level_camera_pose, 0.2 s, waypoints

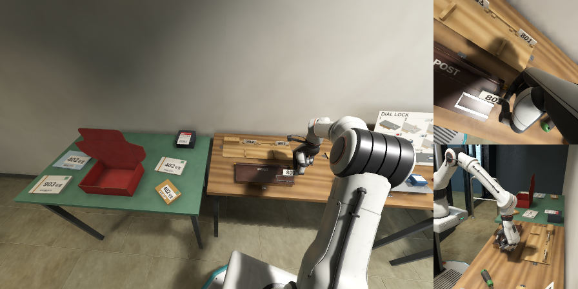R 434 714 511, -5 83 -56, 20 55 81, 0, tips 24 54 154, 26 76 157, 9 63 89, -14 60 80, -31 59 72. Base. Camera 742, 0 69 72, 100 0 0
R608678378495583444520555581000t500500500i500500500m500500500r500500500l500500500 B500500500

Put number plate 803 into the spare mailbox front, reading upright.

R608679378496585447520553583000t501497500i500502499l501499500
